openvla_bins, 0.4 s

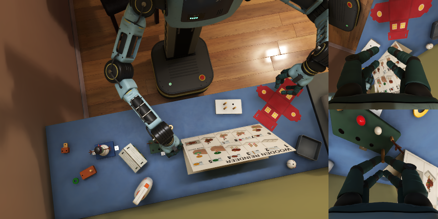R 44 184 1058, 23 43 87, 75 -65 12, 4, tips 18 -10 131, 19 9 132, -19 6 131, -19 -6 131. L 489 -94 936, -19 37 91, 68 72 -16, 17, tips 18 17 131, 19 -16 131, -19 -17 131, -19 16 131. Base. Camera 1869, 0 -18 -98

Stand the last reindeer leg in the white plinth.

128 127 125 128 128 128 0 128 131 126 128 125 126 128 125 126 128 131 126 128 128 128 128 128 128 38 128 128 128 128 128 128 128 128 128 128 128 128 128 128 128
